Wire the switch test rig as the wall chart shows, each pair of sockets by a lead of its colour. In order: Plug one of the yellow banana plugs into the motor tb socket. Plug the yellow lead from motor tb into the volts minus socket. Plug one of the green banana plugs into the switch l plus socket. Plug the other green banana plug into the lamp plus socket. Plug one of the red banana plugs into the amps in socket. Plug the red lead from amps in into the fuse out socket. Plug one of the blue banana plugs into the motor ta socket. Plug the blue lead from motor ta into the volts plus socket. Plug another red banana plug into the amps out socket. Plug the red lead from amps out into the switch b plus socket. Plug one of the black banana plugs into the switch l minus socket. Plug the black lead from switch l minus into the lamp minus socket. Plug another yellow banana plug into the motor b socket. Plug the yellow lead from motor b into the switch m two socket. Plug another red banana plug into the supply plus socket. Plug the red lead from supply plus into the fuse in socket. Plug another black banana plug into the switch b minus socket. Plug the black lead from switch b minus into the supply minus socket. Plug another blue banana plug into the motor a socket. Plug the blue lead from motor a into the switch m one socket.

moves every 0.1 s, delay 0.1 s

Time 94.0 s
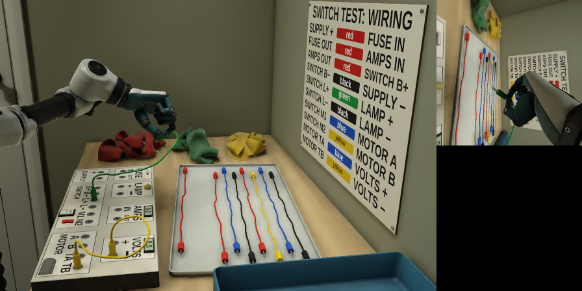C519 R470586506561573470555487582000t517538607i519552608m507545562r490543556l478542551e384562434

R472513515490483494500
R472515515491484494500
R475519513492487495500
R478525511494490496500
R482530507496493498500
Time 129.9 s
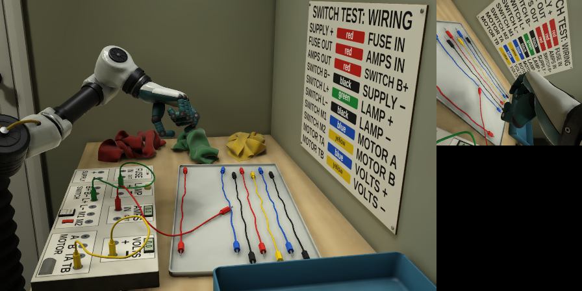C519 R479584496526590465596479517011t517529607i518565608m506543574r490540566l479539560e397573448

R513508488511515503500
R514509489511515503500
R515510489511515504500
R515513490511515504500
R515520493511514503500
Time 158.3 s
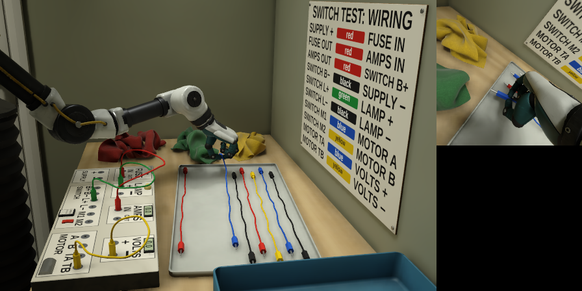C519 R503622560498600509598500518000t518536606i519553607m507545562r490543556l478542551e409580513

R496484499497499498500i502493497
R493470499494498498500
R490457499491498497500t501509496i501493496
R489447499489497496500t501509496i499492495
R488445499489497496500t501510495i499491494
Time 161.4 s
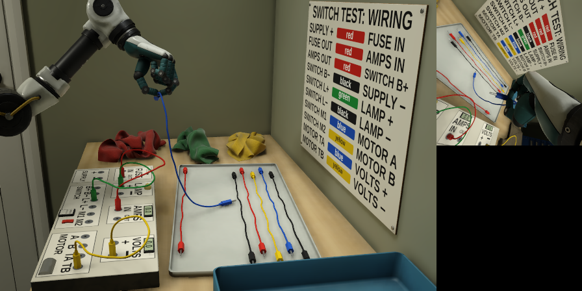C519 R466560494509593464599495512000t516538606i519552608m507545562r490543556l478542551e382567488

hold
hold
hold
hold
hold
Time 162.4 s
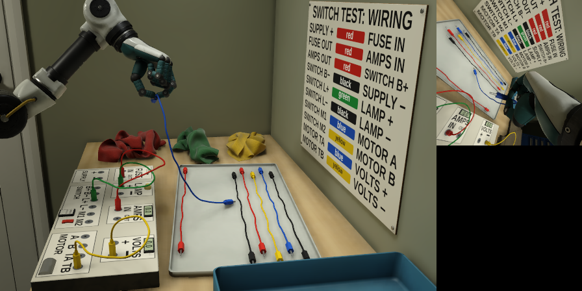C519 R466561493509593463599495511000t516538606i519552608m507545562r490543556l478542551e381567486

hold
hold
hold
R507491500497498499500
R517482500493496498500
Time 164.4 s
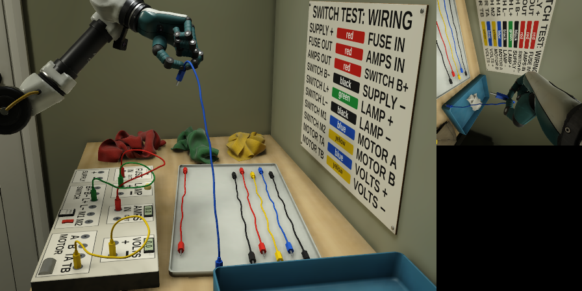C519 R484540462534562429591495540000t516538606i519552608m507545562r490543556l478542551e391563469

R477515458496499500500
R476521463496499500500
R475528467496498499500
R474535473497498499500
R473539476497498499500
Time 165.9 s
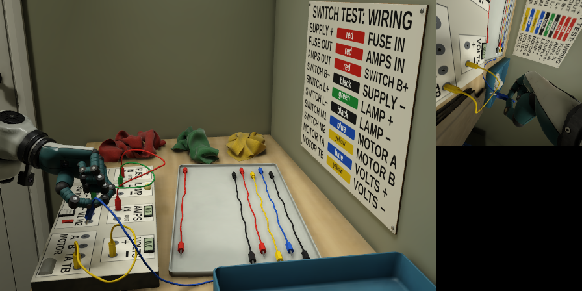C519 R447594421544546423587500549000t516538606i519552608m507545562r490543556l478542551e347569392

R491525511
R494516508
R497507504
hold
hold
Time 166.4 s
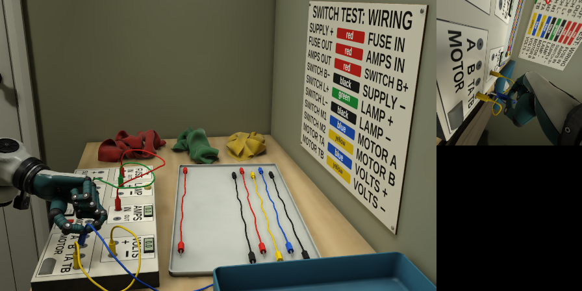C519 R442606424544546423587500549000t516538606i519552608m507545562r490543556l478542551e337581402

R500499501
hold
hold
hold
hold
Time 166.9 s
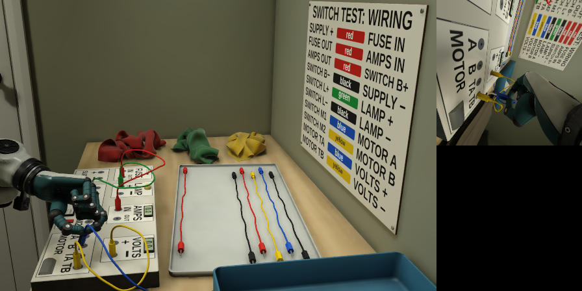C519 R442606424544546423587500549000t516538606i519552608m507545562r490543556l478542551e337581402

R502490498
R505480495
R511468492499499500500
R515460491
R520455496499498500500
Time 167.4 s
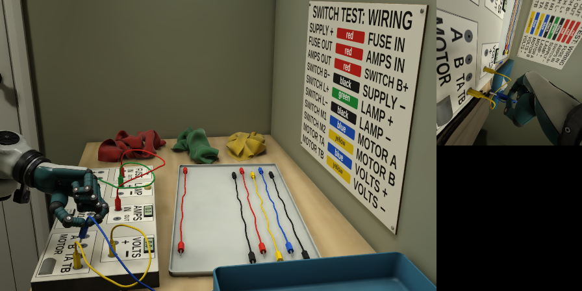C519 R444600422544546423587500550000t516538606i519552608m507545562r490543556l478542551e342575396

R524454504500497500500
R527454510500496500500
R528453513500496500500
R529453513500496500500
R530454513500496500500
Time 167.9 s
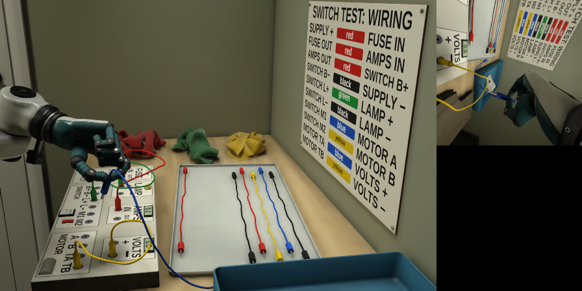C519 R457578423548545425584500554000t516538606i519552608m507545562r490543556l478542551e360552388

R530456513500496500500
R530458513500496500500
R531461511499496499500
R532464510499497499500
R533468508
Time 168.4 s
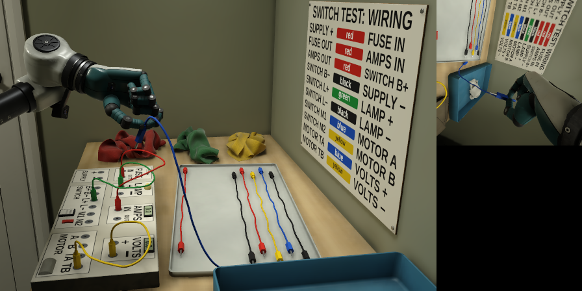C519 R472557429553546429580500560000t516538606i519552608m507545562r490543556l478542551e371564404

R534471507
R534473506
R534474506
R534475505
R534475505
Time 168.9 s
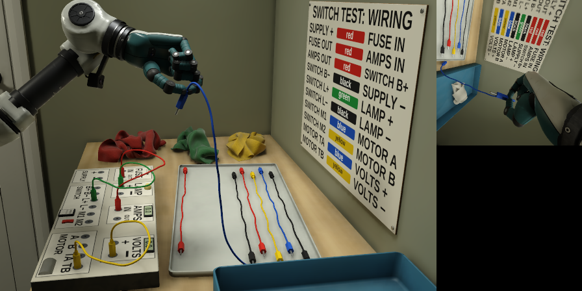C519 R490543432554546429579500561000t516538606i519552608m507545562r490543556l478542551e386565430

R534475505
R533475505
R528476508
R521477511
R512479516
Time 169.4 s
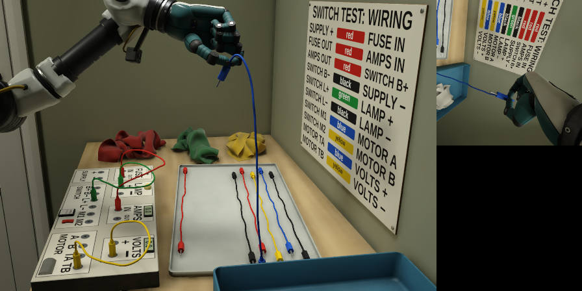C519 R507532435554545429579501561000t516538606i519552608m507545562r490543556l478542551e398551449

R504481520
R499485524
R495489526
R493493528
R491496528
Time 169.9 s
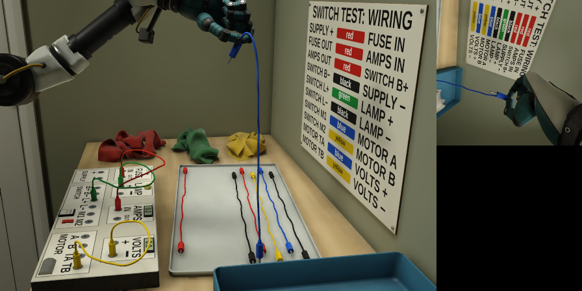C519 R511524446554545429579500561000t516538606i519552608m507545562r490543556l478542551e401544460

R491498528
R490499528
R490499528
R490499528
R491499526
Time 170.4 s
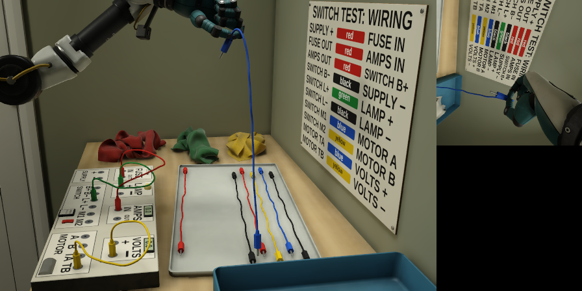C519 R507524460554545429579500561000t516538606i519552608m507545562r490543556l478542551e399545469

R492499524
R493499520
R494498516
R496498511
R497498507
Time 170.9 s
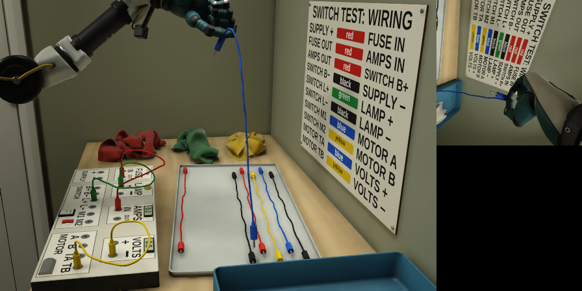C519 R504525471554545429579500561000t516538606i519552608m507545562r490543556l478542551e397546476

hold
hold
hold
hold
hold
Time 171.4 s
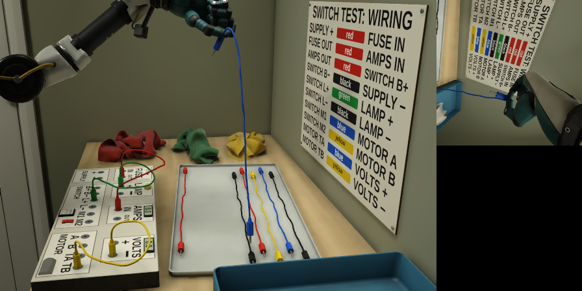C519 R504525473554545429579500561000t516538606i519552608m507545562r490543556l478542551e397546477

hold
hold
hold
hold
hold
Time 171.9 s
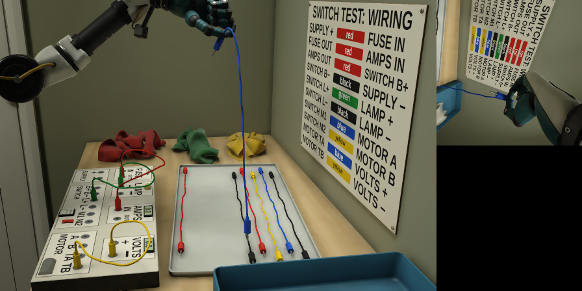C519 R504525473554545429579500561000t516538606i519552608m507545562r490543556l478542551e397546477

hold
hold
hold
hold
hold
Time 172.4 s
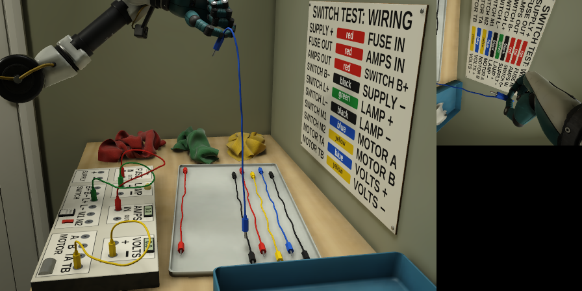C519 R504525472554545429579500561000t516538606i519552608m507545562r490543556l478542551e397546477

hold
hold
hold
hold
hold
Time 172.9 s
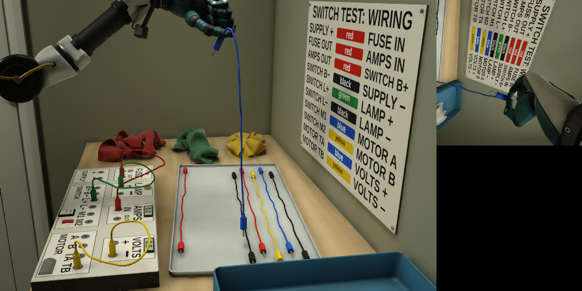C519 R504525472554545429579500561000t516538606i519552608m507545562r490543556l478542551e397546477

hold
hold
hold
hold
hold
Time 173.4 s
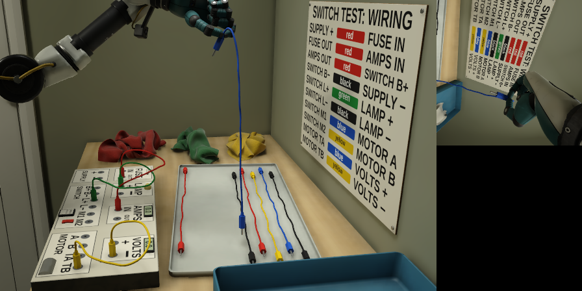C519 R504525472554545429579500561000t516538606i519552608m507545562r490543556l478542551e397546477

hold
hold
hold
hold
R494500501
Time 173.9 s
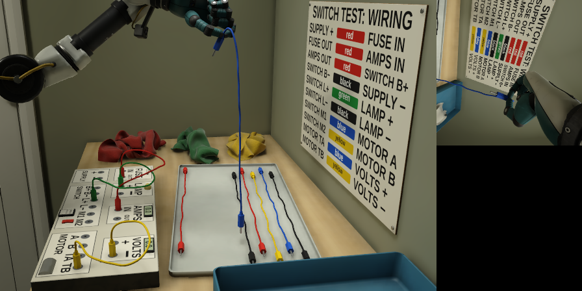C519 R504525472554545429579500561000t516538606i519552608m507545562r490543556l478542551e397546477

R490503502
R485507503
R481508503
R477509499500500501500
R475509493
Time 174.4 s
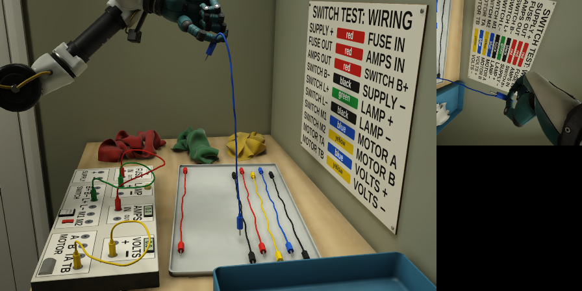C519 R499528473554545429579500561000t516538606i519552608m507545562r490543556l478542551e395552477

R473510485
R471509479501500500500
R470509475
R470508473
R469510473
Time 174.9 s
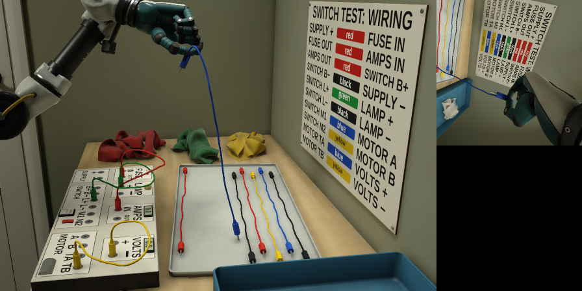C519 R486533466555546430579500561000t516538606i519552608m507545562r490543556l478542551e390565468

R469511473500501500500
R470514473500502500500
R470516472500504500500
R470519472500505501500
R471522473500505501500
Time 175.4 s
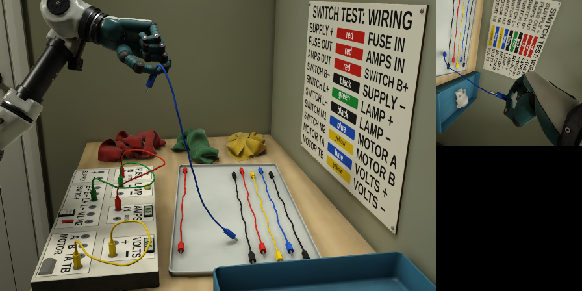C519 R471540451553546429580499560000t516538606i519552608m507545562r490543556l478542551e382575447

R471526473500505500500
R473528474500505500500
R475531475500505500500t503509495i502492495m500500501r500500501
R477535475500505500500t502505497i501495497m500500502r500499502l501499501
R480538477t502505498m500499504r500499503l501499503
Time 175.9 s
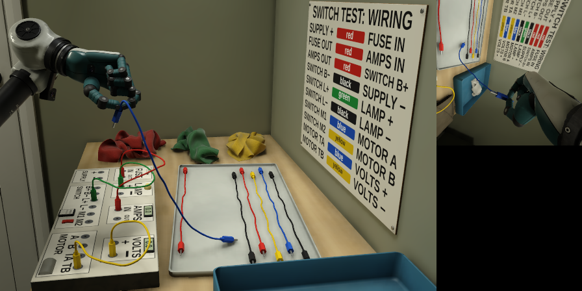C519 R457555437547546425585500553000t516538606i519552608m507545563r490543556l478542551e369577418

R483541478500502501500
R486544480t502507497i501494497m500499503r500499502
R488546481500501500500
R489548482t502508496i502493496
R490548483
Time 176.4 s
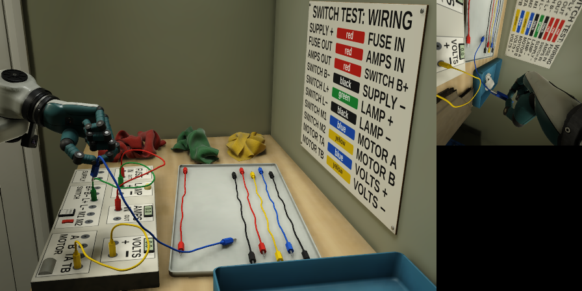C519 R449576426545545423587500550000t517537607i519552608m507543567r490541560l479541554e356560391

R490545489t502509495i501492495m500501499r500501499
R489542497
R488537506t501506497i498495497
R489533511
R492524511t501505497i498496497m500499502r500499501l500499501
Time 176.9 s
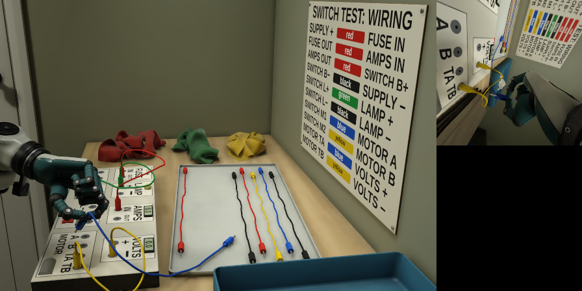C519 R444599421544546423587500549000t517537607i522552608m507544566r490542559l479541554e342573394

R495515508
Rt502507497i501494497m500500501
R499501501
Rt502508496i502493496m500500499l501501499
Rt502509495i501492495r500501499
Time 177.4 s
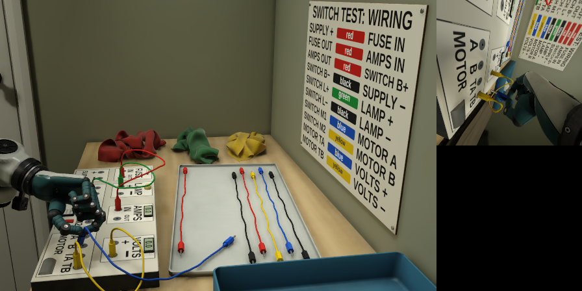C519 R442606424544545423587500550000t517538607i520552608m507544568r490541560l478540555e336581402

hold
Rm500501498r500501499l500500499
Rt502510494r500500499
R501499501
Rt502511494i496492495m500500499r500500498l500501499
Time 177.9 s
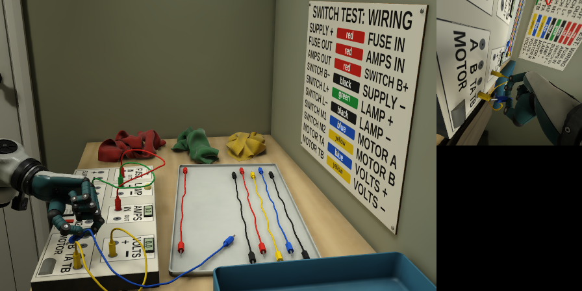C519 R441606424544546423587500550000t516538606i525550608m507545566r490542559l479541553e336581402

hold
Rt504512493i498490493m500500498r500501498l500501499
hold
Ri502488492l500500499
hold
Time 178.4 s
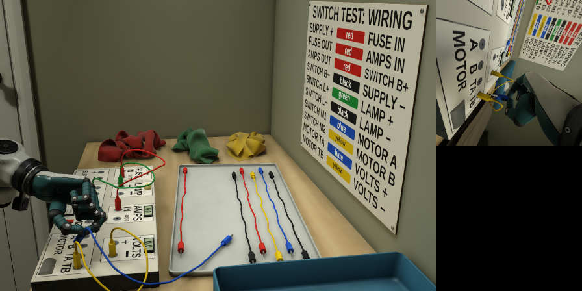C519 R442606424544546423587500550000t514539606i519552608m507545564r490543557l478542552e337581402

R500501504497500499500
R502507509493500496500
R503511514490500495500
R503513514490500495500
R502511511493500496500
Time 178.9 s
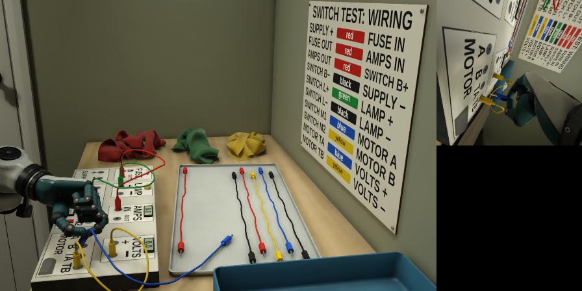C519 R443609427546536419587500549000t514538606i519551608m507545563r490543556l478542551e333590413

R500509505
R500505502
R500504500
R498501501501500501500
R496498502503500502500
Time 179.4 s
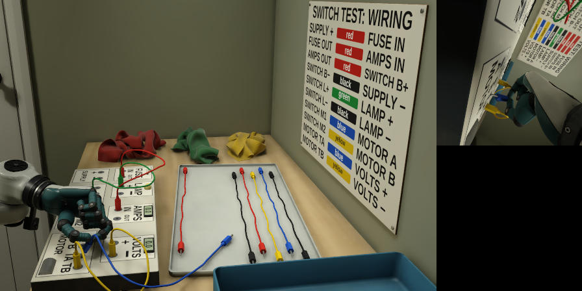C519 R443613429547531417587500549000t514538606i519551608m507545563r490543556l478542551e333591417

R494496503505500503500
R494495503506500503500
R493496503506500503500
R492497503506500503500
R492498504506500504500t505509495i502491494
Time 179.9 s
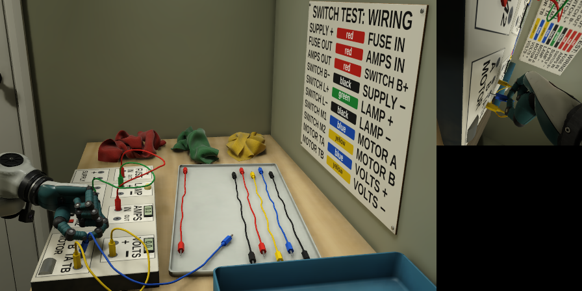C519 R441612430545540420587500549000t514538606i519551608m507545563r490543556l478542551e332590414

R493498504506500504500t504507496i501493496m500500501r500500501l501500501
R493499504506500504500
R493500503507501504500t505509495i502492495m500500502r500500502
R494500503505501503500
Rt504511494i502491493r499500500
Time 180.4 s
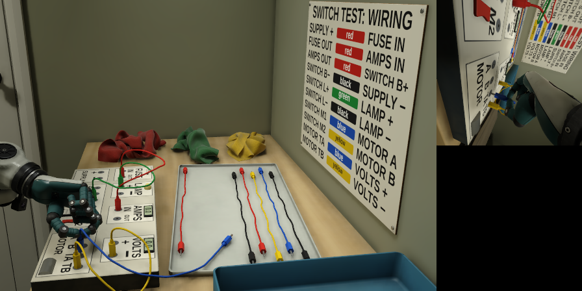C519 R437612432543551425587500550000t514537607i519552609m507544564r490543558l479542552e331589411

hold
Rt504512494i502489493m500500499
hold
Rt504513493i502488492r500500499l500500499
R499501500t504514492i502487491m500500499
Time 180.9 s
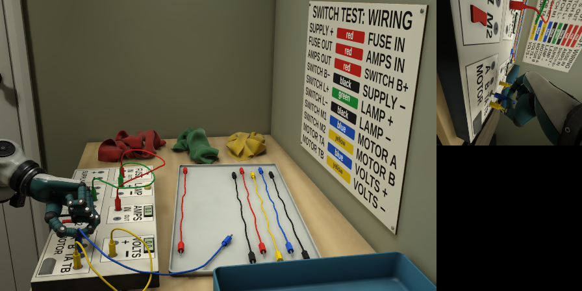C519 R437612432542553426587500549000t515538607i520552609m507545565r490542558l479542552e331588411

R500504500
R500506500t505515491i503486490
R499509500
R499508500t505516490i503485489
R498510499
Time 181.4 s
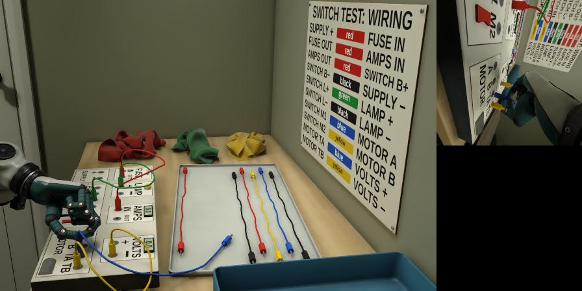C519 R437614432542552426587500549000t515538607i519552609m507545564r490542557l478541551e330589411

R498511498
R498512498
R498510499500500501500t506516490m500501499r500501499
hold
R498509499
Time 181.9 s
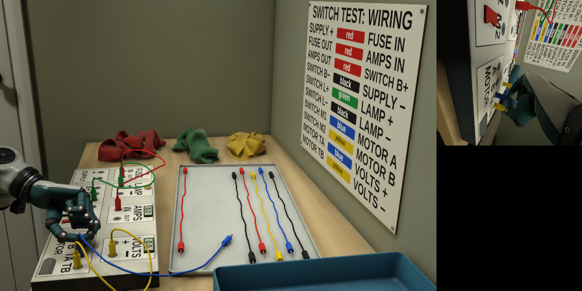C519 R437615432543552426587499550000t514539606i519552609m507545563r490543557l478542551e330589411

hold
hold
R499503499t506514492i503486490m500499501
R500499500500500500500t505505497i501496495m499499505r500498503l500500502
R500497500t504495500i499508498m499499506r500498507l501497505
R500496502t504490500i499513499m500499509r500498508l501498505
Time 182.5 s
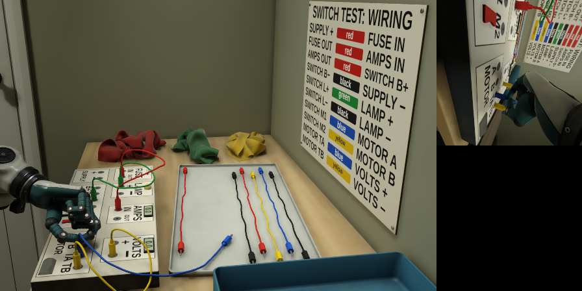C519 R437615432543553427587499550000t514539606i519553608m506544566r490542558l478541552e330589411

R496493508t503489501i498513501l500499503
R493488515t501493501i499507501m500499504r500499503l500500502
R489480520t500498500i500501500m500500502r500500502l500500502
R489473520i500499500
R491462517l500500502
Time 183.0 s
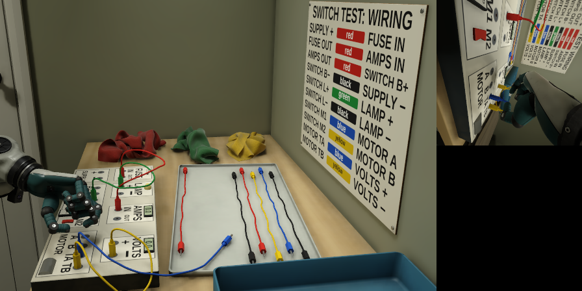C519 R434610437543552427587499550011t518528606i518566608m506543574r490540566l478539558e328591415

R495455513501501500500
R503456507505503501500l501500501
R512463503509506501500
R520471500512508502500
R525476499515510502500
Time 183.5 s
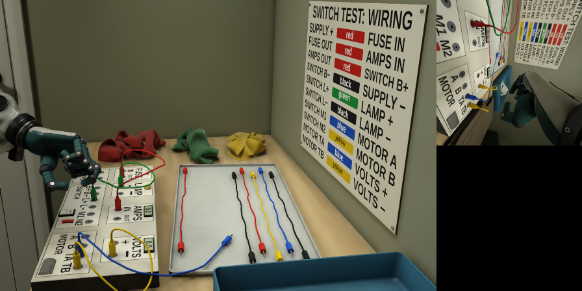C519 R435591441539559429589496545011t518528606i517565608m507543574r490540566l479539559e336592419

R527478497516510502500
R527479497516511501500
R527480497516510501500
R525482498515509501500
R518485498512507501500
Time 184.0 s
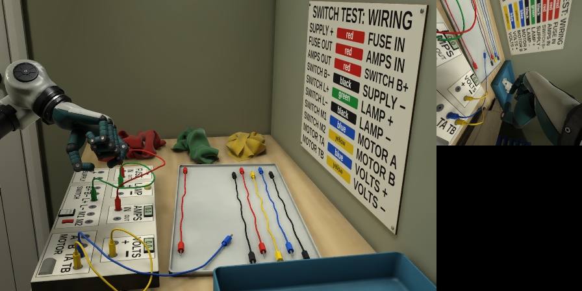C519 R448582440525578443596489527011t518528606i517565608m507543574r490540566l479539559e357583415

R511489499508505501500
hold
R501497501
R499498501500500499500
hold
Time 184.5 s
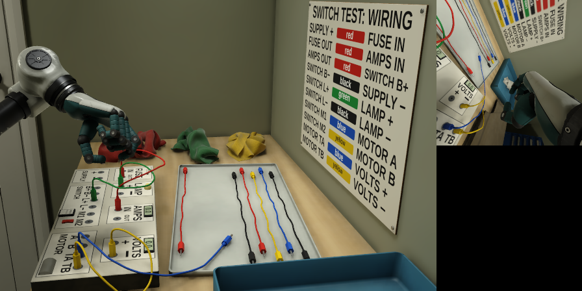C519 R452579439521583449597488520011t518528606i517565608m507543574r490540566l479539559e364577414

R499498501
B503500500
B511501500
B522501500
B532501499
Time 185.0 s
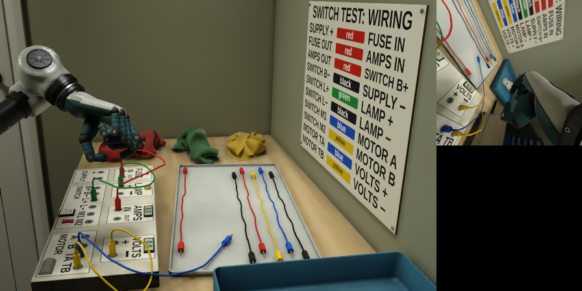C519 R454578440522583449597487520011t518528606i517565608m507543574r490540566l479539559e366577415

B539502499
B541502500
B538502500
B531502500
B521501500
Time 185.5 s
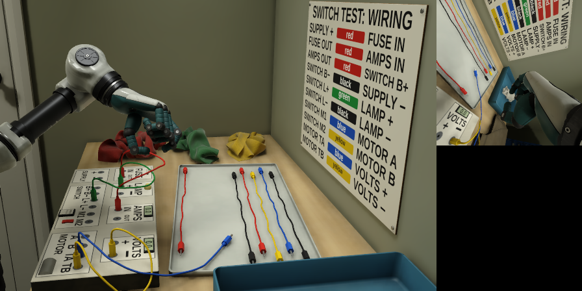C519 R472579453521583449597488520011t518528606i517565608m507543574r490540566l479539559e382577426

B510500500
hold
hold
hold
hold
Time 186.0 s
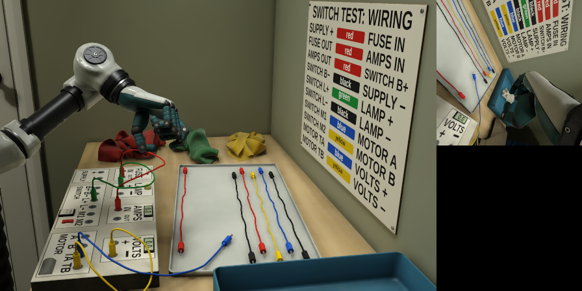C519 R474579454522583449597487520011t518528606i517565608m507543574r490540566l479539559e386577428

hold
hold
hold
hold
R503501500503502500500
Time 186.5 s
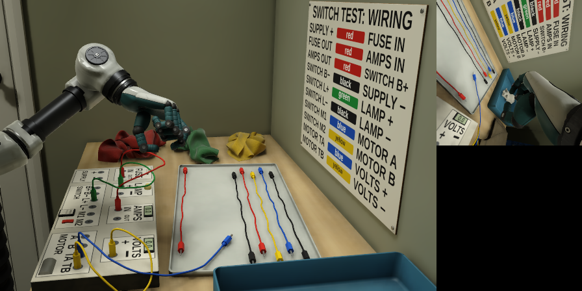C519 R474579455521583449597487520011t518528606i517565608m507543574r490540566l479539559e386577429

R509504499507504500500
R517509498511507501500
R523512497514509501500
R525514497516510501500
R525514497517510501500
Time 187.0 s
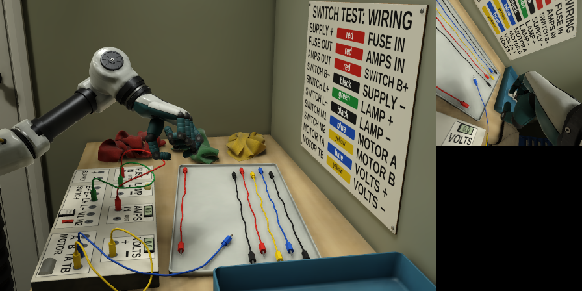C519 R482584454515591462599487507011t518528606i517565608m507543574r490540566l479539559e389576430

R524514497517510501500
R524516497516510501500
R522522498515510501500
R520529499514510501500
R517538500513511502500
